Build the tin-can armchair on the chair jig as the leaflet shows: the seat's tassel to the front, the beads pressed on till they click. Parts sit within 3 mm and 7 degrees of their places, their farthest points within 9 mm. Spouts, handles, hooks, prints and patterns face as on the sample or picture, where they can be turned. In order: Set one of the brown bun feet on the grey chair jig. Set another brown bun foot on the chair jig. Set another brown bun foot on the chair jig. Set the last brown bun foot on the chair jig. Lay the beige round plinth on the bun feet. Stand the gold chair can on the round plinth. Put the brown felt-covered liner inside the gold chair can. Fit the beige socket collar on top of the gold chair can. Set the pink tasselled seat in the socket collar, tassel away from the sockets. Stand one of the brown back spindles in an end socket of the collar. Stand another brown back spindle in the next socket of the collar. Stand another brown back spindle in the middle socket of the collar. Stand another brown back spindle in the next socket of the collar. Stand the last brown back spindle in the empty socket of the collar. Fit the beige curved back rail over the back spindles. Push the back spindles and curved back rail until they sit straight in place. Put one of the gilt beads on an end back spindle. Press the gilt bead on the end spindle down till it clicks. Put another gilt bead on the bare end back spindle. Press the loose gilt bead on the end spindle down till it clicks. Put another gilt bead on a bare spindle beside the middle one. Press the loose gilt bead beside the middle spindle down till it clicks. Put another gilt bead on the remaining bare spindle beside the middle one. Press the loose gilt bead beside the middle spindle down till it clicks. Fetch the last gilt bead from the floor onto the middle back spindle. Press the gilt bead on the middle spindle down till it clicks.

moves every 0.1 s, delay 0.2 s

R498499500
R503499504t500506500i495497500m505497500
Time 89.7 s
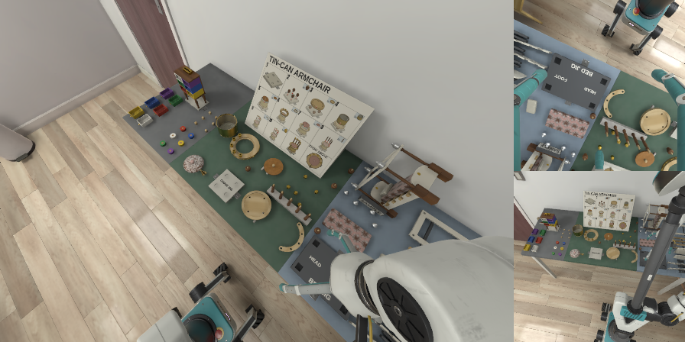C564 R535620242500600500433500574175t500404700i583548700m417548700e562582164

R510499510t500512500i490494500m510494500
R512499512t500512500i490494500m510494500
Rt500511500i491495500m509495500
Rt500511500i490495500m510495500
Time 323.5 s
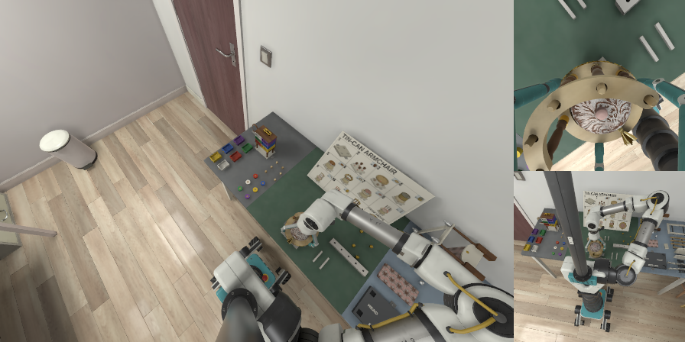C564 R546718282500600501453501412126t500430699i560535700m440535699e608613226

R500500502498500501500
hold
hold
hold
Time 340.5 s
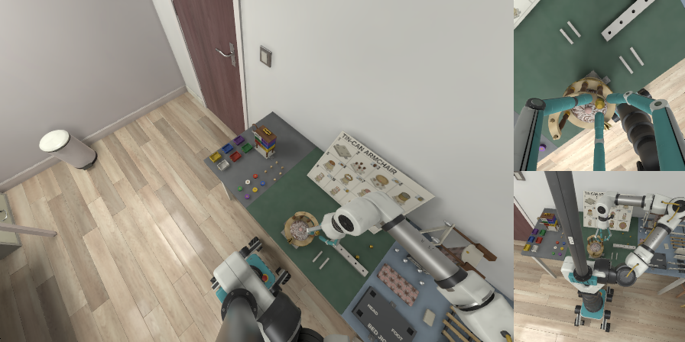C564 R559695275495600500453498412025t500481700i517510700m484509699e612611203

R499487500500500496500
hold
R499495500
hold
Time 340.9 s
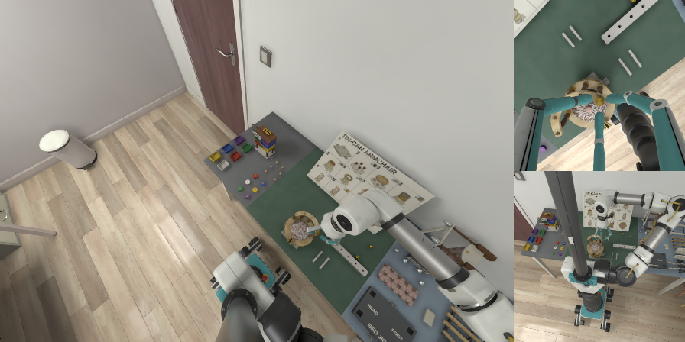C564 R559692275499600500453500412025t500481700i517510700m484509699e611609204

Rt500504500i497498500m502499501
Rt500506500i495497500m504498501
Rt500506500m504498500
Rt500506500i495497500m505497500
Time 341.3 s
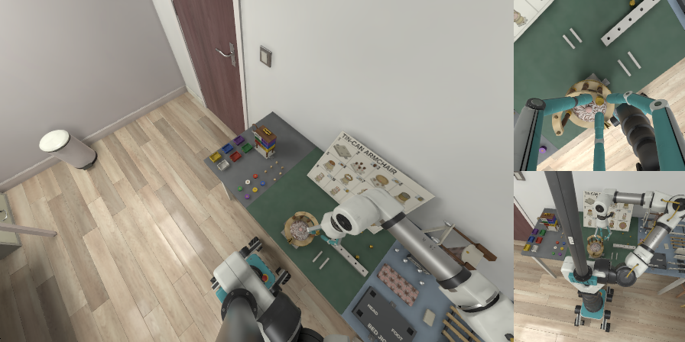C564 R559691275500600500453500412024t500481700i516510700m484509699e610608204

Rt500506500i495497500m505497500
Rt500506500i495497500m505497500
Rt500506500i495497500m505497500
Rt500506500i495497500m505497500
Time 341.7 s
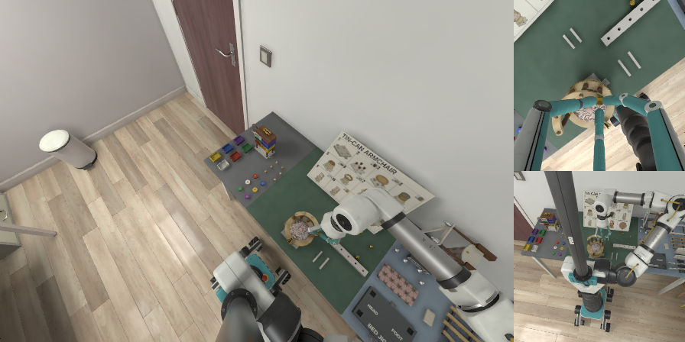C564 R559691275500600500453500412009t500490700i510506700m489506700e610608204

Ri495497500m505497500
Rt500505498i496497498m504497498
Rt500506497i493495497m507496497
Ri494496497
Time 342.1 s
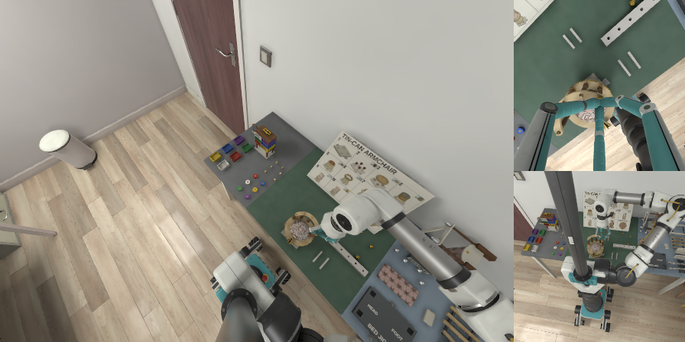C564 R559691275500600500453500412000t500496700i505504700m495504700e610608204

Rt500506498i493495497m507496497
Rt500506498
hold
R499501501i493495497
R499503501
R498504501
R497504501
R497504500t500507498
R497505500t500510497i489493496m511494496
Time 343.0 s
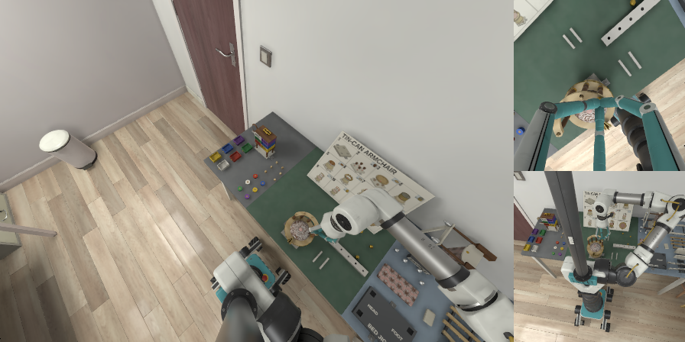C564 R559692276500600500453500412000t500496700i505503700m495503700e611608204

hold
hold
hold
R499506501
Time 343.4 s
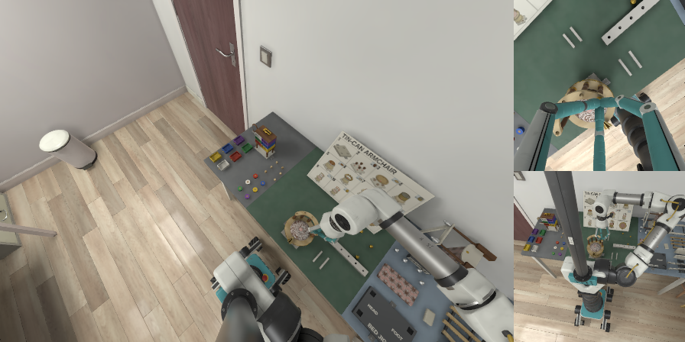C564 R559692276500600500453500412000t500496700i505503700m495503700e611608205

R499507501
hold
hold
R499508500
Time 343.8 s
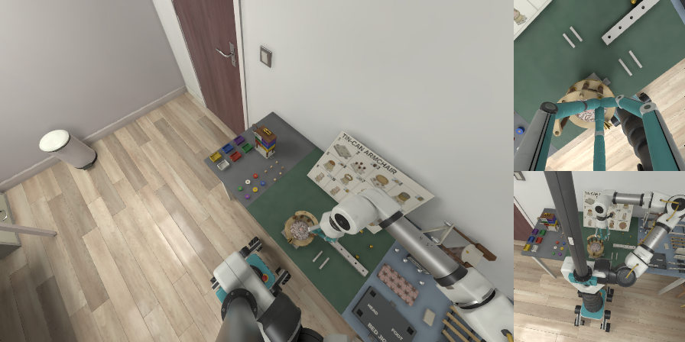C564 R559692276500600500453500412000t500496700i505503700m495503700e611608205

R498509501
hold
hold
hold
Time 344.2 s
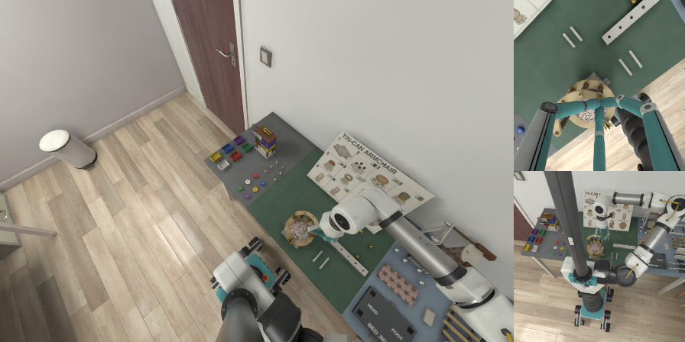C564 R559692277500600500453500412000t500496700i505504700m495503699e611608206

R500506500
R500503499i489493496e501501496
R501500499t500503498i494496497m505497498e500499494
R500496498t500493499i504502499m496502499
R499491499t500485500i511506500m489506500
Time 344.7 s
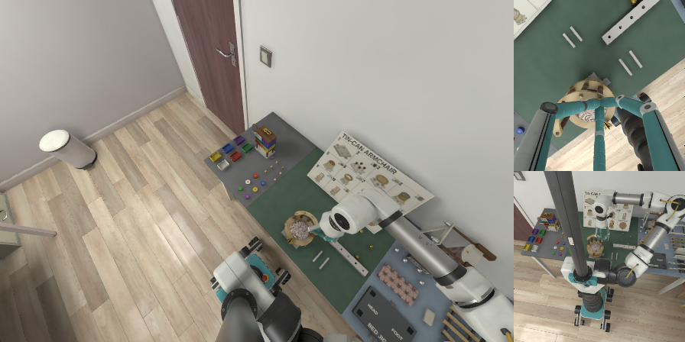C564 R559692276500600500453500412000t500496700i505504700m495503699e611608206

R499488499m489506500
R498488500
R499491500
hold
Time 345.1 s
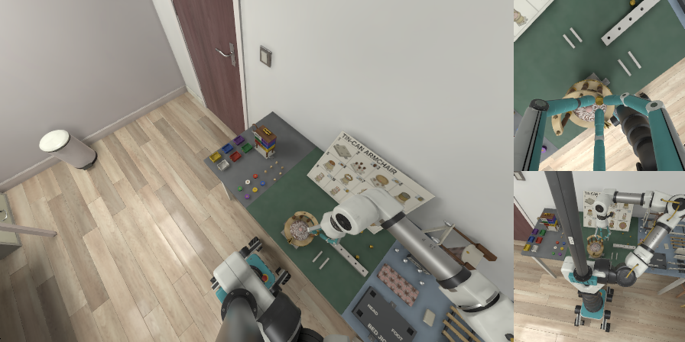C564 R559690276500600500453500412020t500483700i514508700m486508699e610607204

hold
hold
R498499500
hold
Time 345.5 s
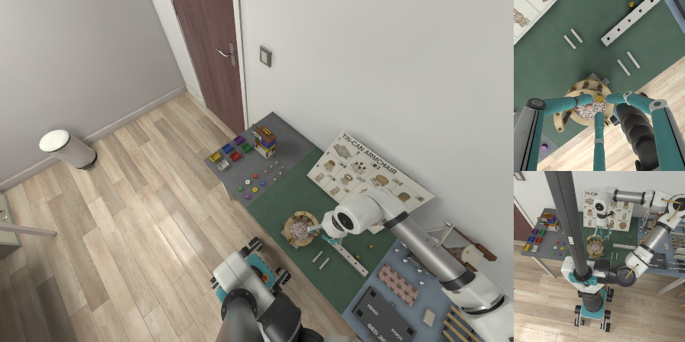C564 R559688275500600500453500412025t500481700i516510700m483509699e610606203

R499498500
R501493500
R507489501
R522494503500499500500
R537504505
R547517506500499500500
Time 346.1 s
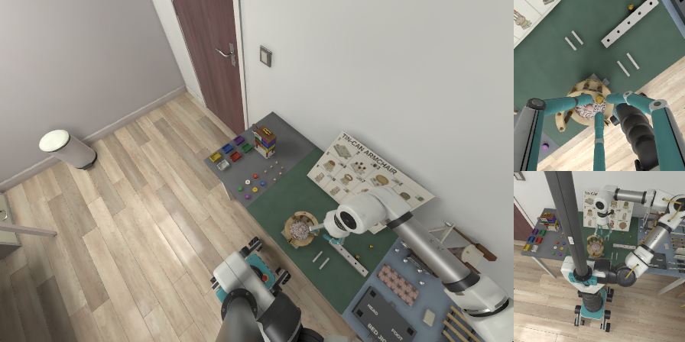C564 R561686276500600500453500412025t500481700i516510700m483509699e610606202

R550526506e513523485
R550531506500498499500
R549533505
R548535505500498499500
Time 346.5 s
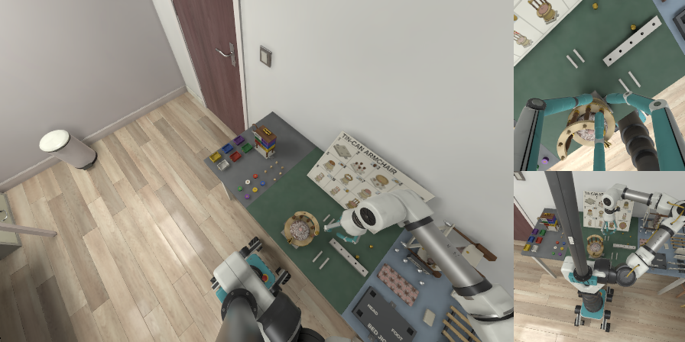C564 R580693278499600500455500411025t500481700i516510700m483509699e615615196

R548536506
R548536506500499499500
R548535506500499499500
R547535506500498499500e507521498
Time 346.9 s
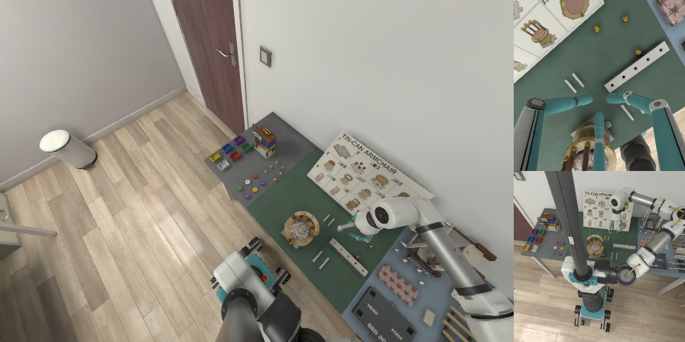C564 R595705280499600500456500410025t500481700i516510700m483509699e617621195

R546535506e506519499
R545535505
R543535505501499499500
R539533504501499499500
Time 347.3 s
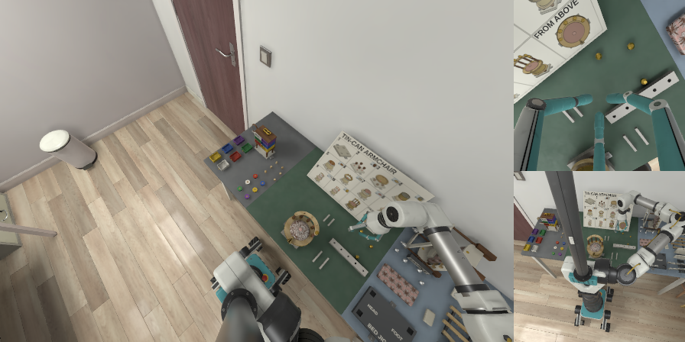C564 R611717282499600500458499409025t500481700i516510700m483509699e620629194

R533531504
R523525503500499499500
R513518502
R505509501
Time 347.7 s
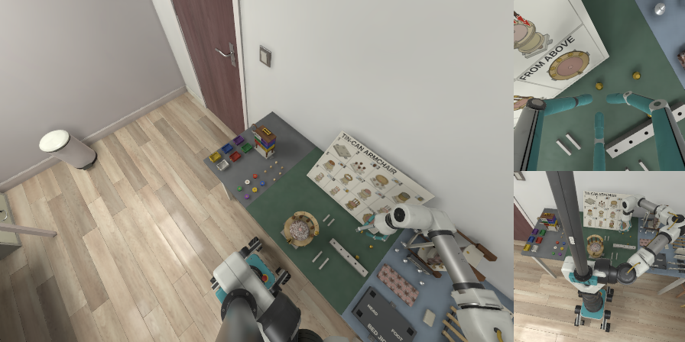C564 R625729283499600500459500409025t500481700i516510700m483509699e621636196

hold
hold
hold
R499504500
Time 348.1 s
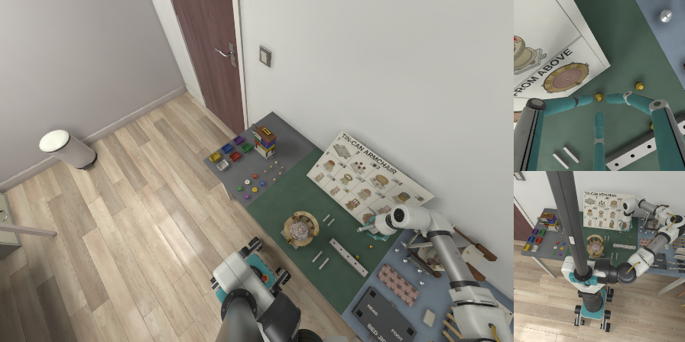C564 R628733283500600500459500409025t500481700i516510700m483509699e622638197

R499509500
R499515500
R498517501
R498516501
R498512500
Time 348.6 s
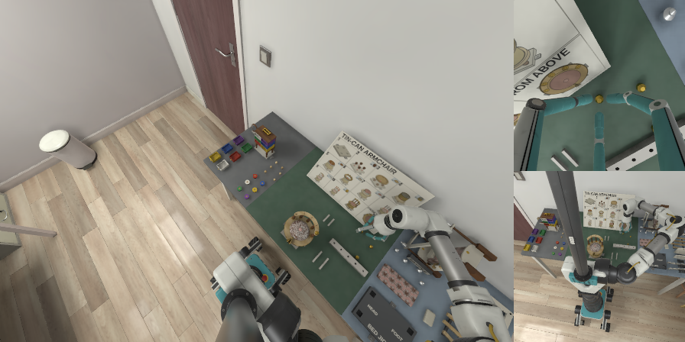C564 R628736283500600500459500409025t500481700i516510700m483509699e622640197

R499506500
hold
hold
Rt500504499i497498499m502499500
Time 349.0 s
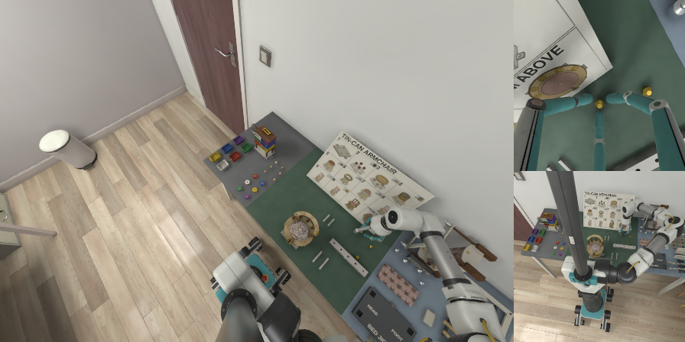C564 R627741283500600500459500409025t500481700i516510700m483509699e622642198

Rt500506499i495497499m504498500
Rt500506500i495497500
Rt500504500i496498500m504498500
Rt500503500i497498500m504498500
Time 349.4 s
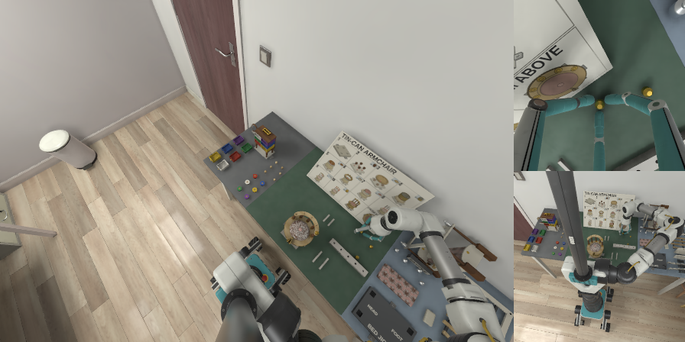C564 R628741283500600500459500409017t500486699i513508699m486508699e622642198

Rm504498500
Rt500505499i493496498m506497498
Rt500511496i486492494m512493494
Rt500515494i480489491m518489491
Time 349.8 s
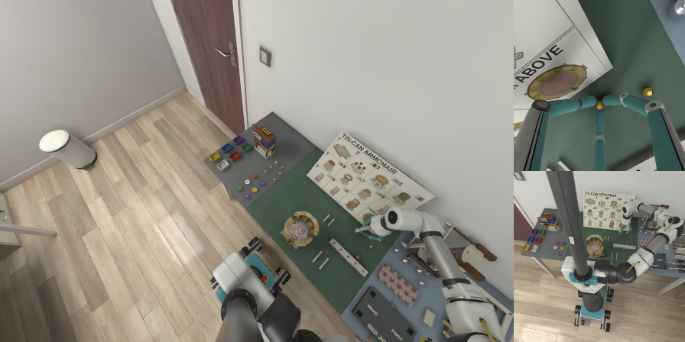C564 R628741283500600500459500409013t500488700i511506700m488507700e622642198

hold
Ri482489492
hold
hold
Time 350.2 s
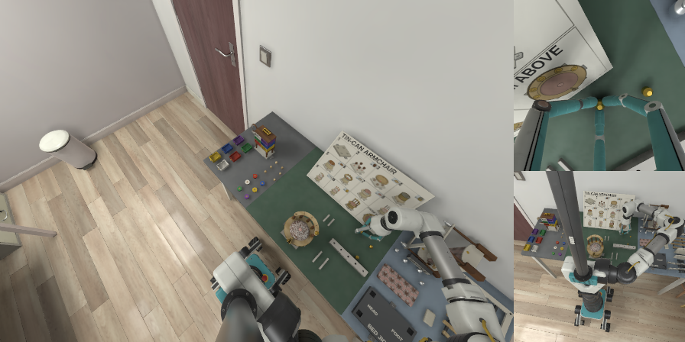C564 R628741283500600500459500409009t500490699i509506699m489507699e622642198

R498491500e499495499
R496482501500498500500
R486470506500492500500
R474463512500486500500
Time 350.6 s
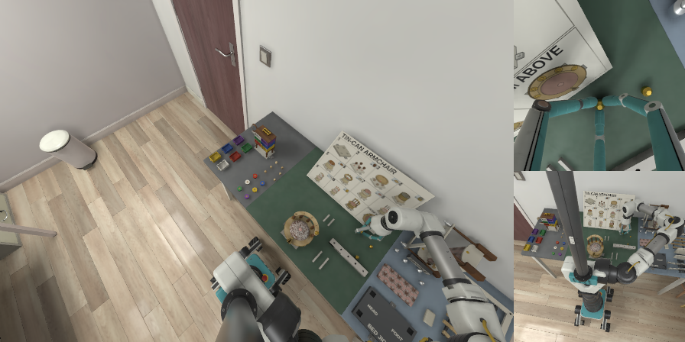C564 R628740283500600500459500409009t500490699i510506699m489507699e622642198

R462461518500481500500
R453462521500479500500
R448464522500478500500
R446465520500478500500
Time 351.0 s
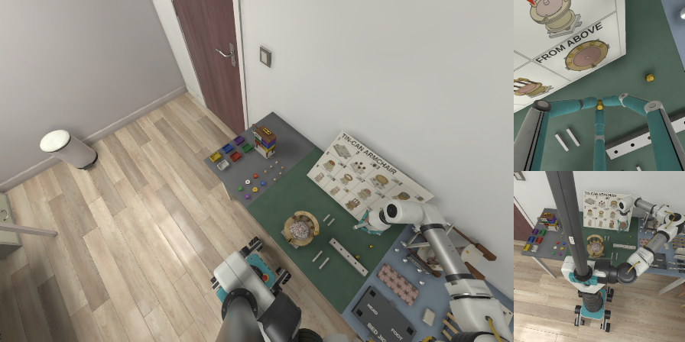C564 R619728288500600500475500403009t500490699i510506699m489507699e621637200

R445465518500478500500e491480522
R445464515500478500500
R444464513500478500500
R444464511500478501500
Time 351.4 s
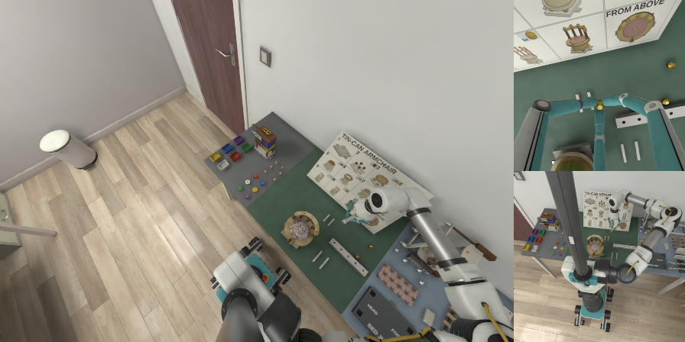C564 R600716295500600501502501400009t500490699i510506699m489507699e619630208

R443465508499478501500
R443465505499478500500
R443465502500478500500i481490491e486480519
R443465500500478500500
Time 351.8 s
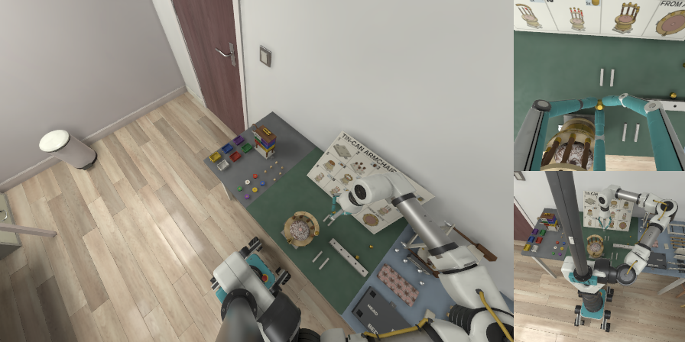C564 R581703299500600500529500404009t500490699i510506699m489507699e615623215

R443465497500478501500
R443466495500478500500
R443467493500478500500
R444472491500478500500
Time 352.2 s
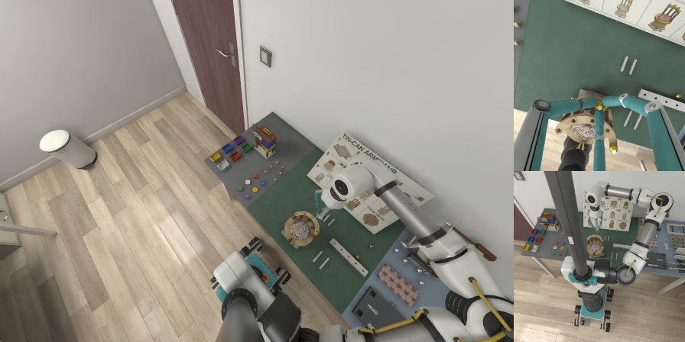C564 R562692299500600500554500416009t500490699i509506699m489507699e610616223

R452491491500479501500e488494517
R463511493499482501500e494503516
R479521496499488501500
R490520498
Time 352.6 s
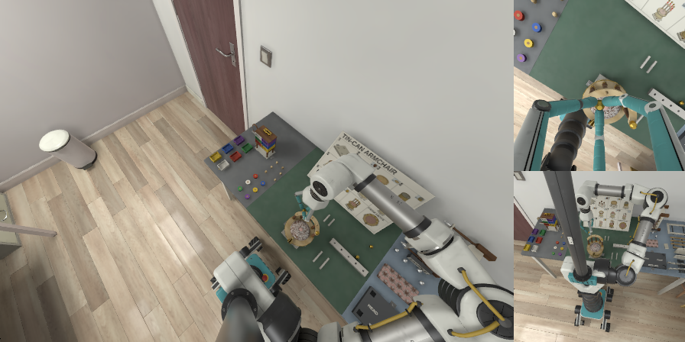C564 R544685296500600501574500433009t500490699i509506699m489506699e605610230

R496512499500498500500
hold
R499501500
hold
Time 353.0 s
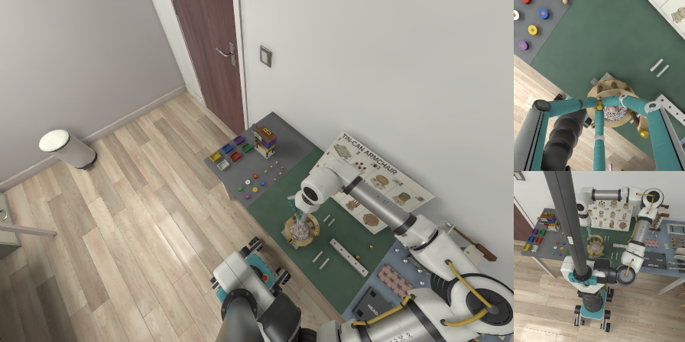C564 R540691295500600500579500439009t500490699i509506699m489506699e604612233

hold
Rt500512496i482489492
hold
R498500501499500499500
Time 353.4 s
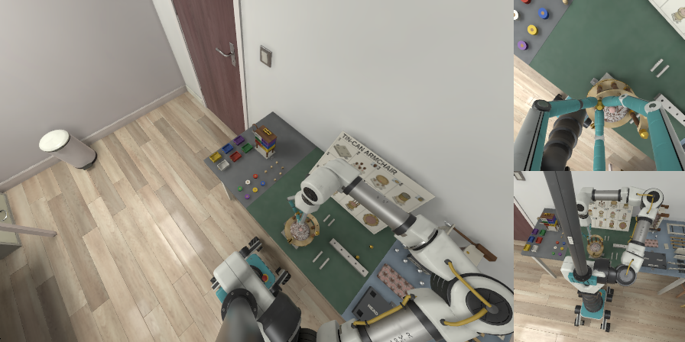C564 R540691295500600500579500439009t500490699i509506699m489506699e604612233

R498502502496500499500
R498503503495500498500
R498504502
R498503501
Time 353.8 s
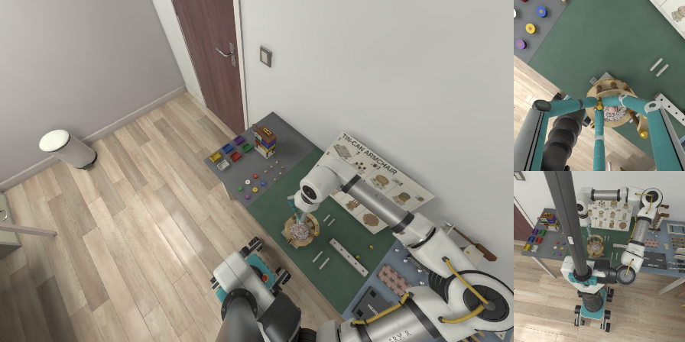C564 R540692295501600497579498439009t500490699i509506699m489506699e603612234

R499503499
R499502500
R499502500
R499502500
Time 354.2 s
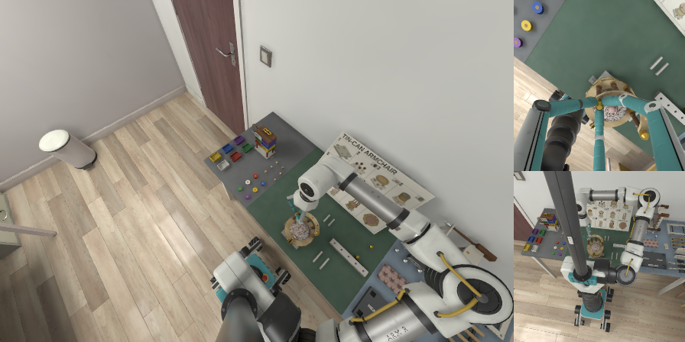C564 R541693295502600495579496439009t500490699i509506699m489506699e602613237

R498503500
hold
hold
hold
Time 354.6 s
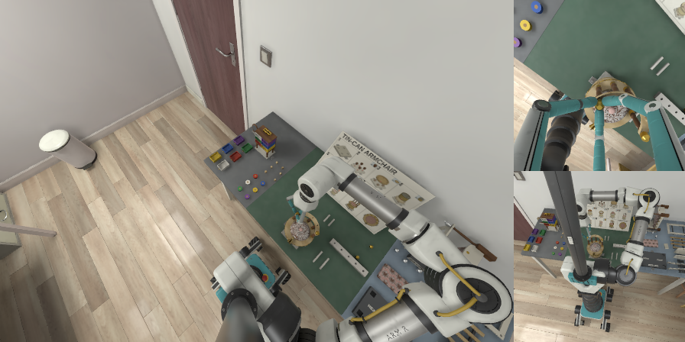C564 R541694295502600495579496439009t500490699i509506699m489506699e602613237

hold
R499501500
R500502501t500513495m518491492
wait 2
R499500500
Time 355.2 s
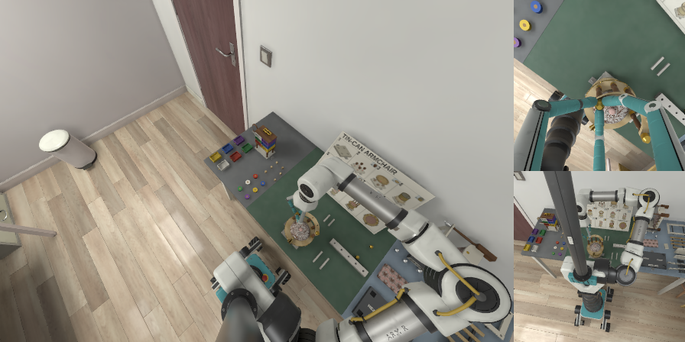C564 R541695295502600495579496439009t500490699i509506699m489506699e603614237

hold
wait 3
R498499500t500509497i486492494m513492495
Rt500503499i495497498m505497498
Rt500499500i501500500m499500500
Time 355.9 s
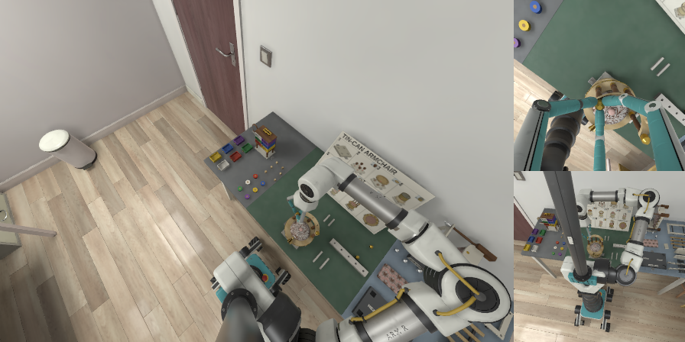C564 R541695295502600495579496439009t500490699i509506699m489507698e603614237

Rt500499500i501501500m499501500
Rt500498500i501501500m499501500
Rt500498500i502501500m498501500
R499499500t500495500i505502500m496502500
Rt500494500m496502500
